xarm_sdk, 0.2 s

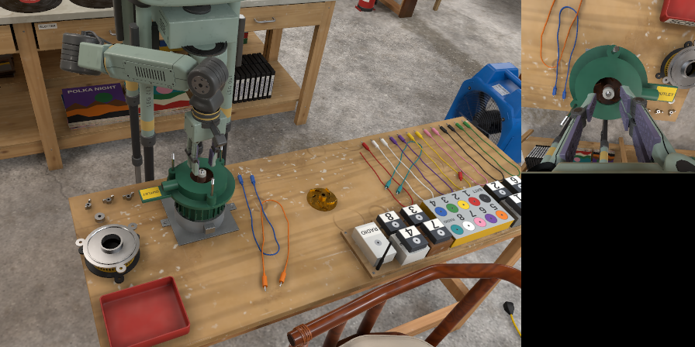R 554 -112 202, -1 0 -100, 11 -99 0, 38. Base. Camera 1357 -430 998, -62 38 -69, 41 90 13
arm.set_servo_cartesian([553.9, -112.0, 201.5, 180.0, 0.4, 6.3])
arm.set_gripper_position(270)
base.move(0.0, 0.0, 0.0)

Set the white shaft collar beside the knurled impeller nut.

arm.set_servo_cartesian([553.9, -112.0, 180.5, 180.3, 0.0, 6.3])
arm.set_gripper_position(115)
base.move(0.2, 0.0, 0.0)
